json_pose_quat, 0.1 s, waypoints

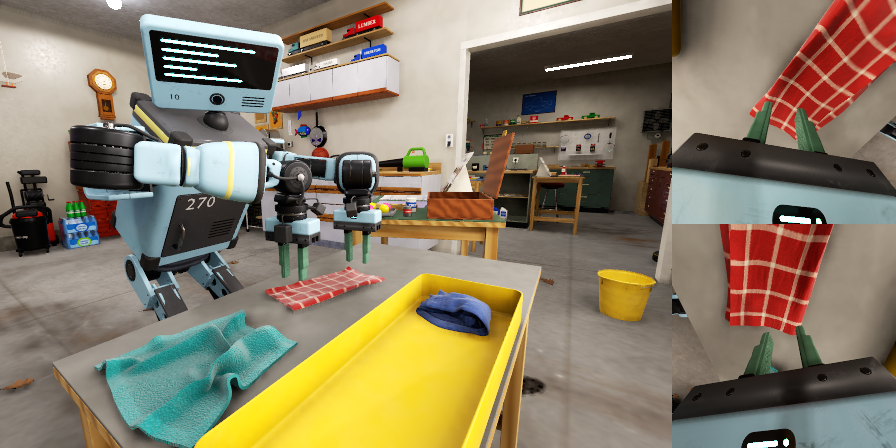R 527 -112 72, -1 0 -100, 99 14 -1, 33. L 586 64 72, 0 0 -100, -99 -14 0, 33. Base. Camera 980 -613 302, -55 81 -18, 83 56 -2
{"right": {"position": [0.527, -0.112, 0.072], "rotation": [0.001, -0.657, -0.754, 0.004], "gripper": 0.033}, "left": {"position": [0.586, 0.064, 0.072], "rotation": [0.002, 0.755, -0.655, 0.000], "gripper": 0.033}, "base": [0.000, 0.000, 0.000]}

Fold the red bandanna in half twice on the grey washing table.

{"right": {"position": [0.528, -0.112, 0.071], "rotation": [0.001, -0.658, -0.753, 0.003]}, "left": {"position": [0.585, 0.062, 0.072]}, "base": [0.001, -0.011, 0.025]}
